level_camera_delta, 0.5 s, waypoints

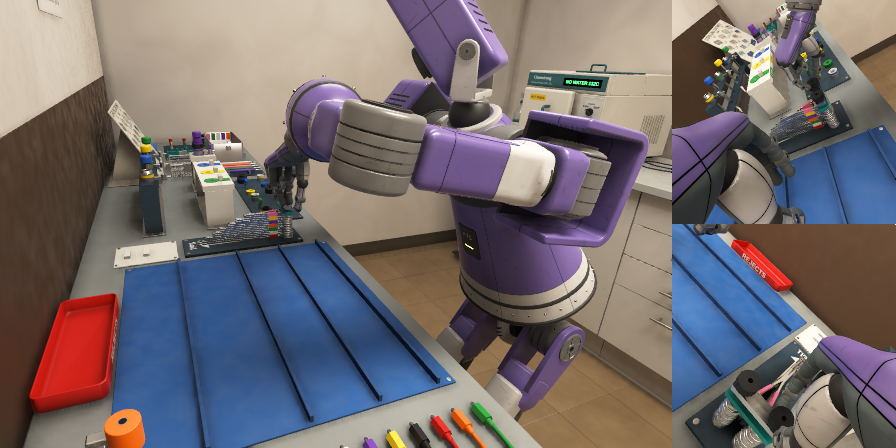R -133 349 1086, 0 100 0, -76 0 -65, 8, tips 8 30 123, 17 61 125, 7 45 63, -10 43 56. L -84 285 837, 0 100 0, 61 0 -79, 31, tips 15 -24 125, 24 -70 126, 7 -70 126, -10 -41 66. Base. Camera 462, 1 37 93, 100 -3 0

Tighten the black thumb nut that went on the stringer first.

R500500501500501500503t500498500i501502501m500500500r500500500 L500500500500500500501t500500500i500500500m500500500r500500500 B500500500
